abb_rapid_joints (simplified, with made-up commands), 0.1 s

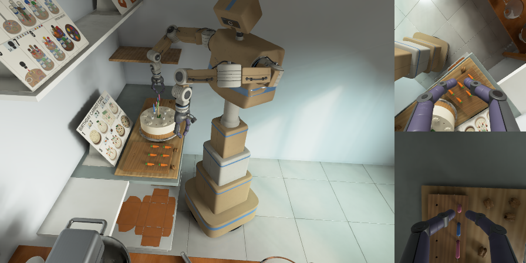R joints 83 68 -121 84 -60 -6 -41, 282 -565 943, -9 -15 -99, -85 52 0, 18, tips 0 -17 146, 0 17 146. L joints 108 16 -114 85 -72 18 -1, 435 183 1121, 0 0 -100, 94 35 0, 12, tips 0 15 146, 0 -14 147. Torso joints 684. Base. Camera 835 1043 1893, -38 -68 -62, -88 47 3
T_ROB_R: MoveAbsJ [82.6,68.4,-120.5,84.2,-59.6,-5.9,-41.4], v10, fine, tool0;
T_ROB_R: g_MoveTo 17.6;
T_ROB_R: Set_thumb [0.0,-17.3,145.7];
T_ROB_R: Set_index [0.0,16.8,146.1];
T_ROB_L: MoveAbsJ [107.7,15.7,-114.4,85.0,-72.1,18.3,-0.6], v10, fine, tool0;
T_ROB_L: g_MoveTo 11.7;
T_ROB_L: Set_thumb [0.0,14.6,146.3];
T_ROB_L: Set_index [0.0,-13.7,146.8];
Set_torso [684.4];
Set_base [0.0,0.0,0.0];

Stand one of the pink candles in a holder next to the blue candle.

T_ROB_R: MoveAbsJ [78.9,66.1,-120.9,81.1,-55.8,-5.5,-41.8], v150, fine, tool0;
T_ROB_R: g_MoveTo 15.3;
T_ROB_R: Set_thumb [0.0,-16.8,145.6];
T_ROB_R: Set_index [0.0,16.1,146.0];
T_ROB_L: g_MoveTo 11.5;
T_ROB_L: Set_index [0.0,-13.6,146.9];
